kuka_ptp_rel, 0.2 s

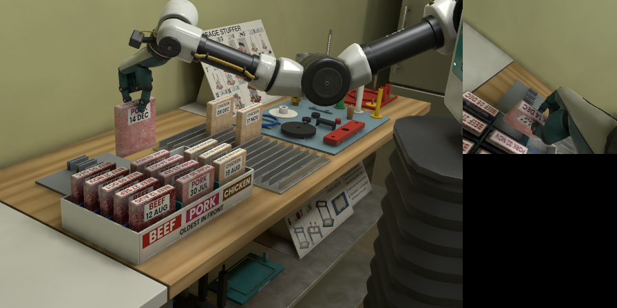R joints 57 -12 51 -28 -79 36, 692 -165 230, -1 1 -100, 87 -49 -1, 8, tips 15 31 124, 15 63 125, 7 45 63, -10 42 56, -22 42 51. Torso joints 448. Base. Camera 383 1028 638, 7 -92 -39, -99 -10 6

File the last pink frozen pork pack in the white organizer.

PTP_REL {A1 -2.62, A2 0.26, A3 -3.68, A4 -0.98, A5 5.53, A6 2.66}
GRIP(0.0)
